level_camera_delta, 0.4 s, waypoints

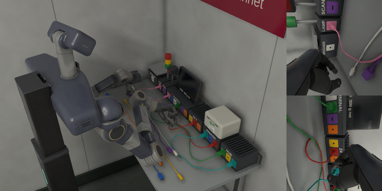R 111 1011 1197, 51 71 -48, 70 -2 71, 5, tips 15 32 125, 15 61 126, 6 44 74, -10 41 66, -21 39 59. L -115 1011 1609, -29 67 69, -94 -5 -35, 5, tips 15 -33 124, 16 -61 125, 6 -44 74, -10 -40 66, -22 -39 60. Base. Camera 1091, -3 57 82, 100 5 0

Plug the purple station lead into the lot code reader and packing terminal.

R510500465500514500499t500500500i499500500m500500500r500500500l500500500 L493500495498482490501t500500500i499499500m500500500r500500500l501500500 B500500500
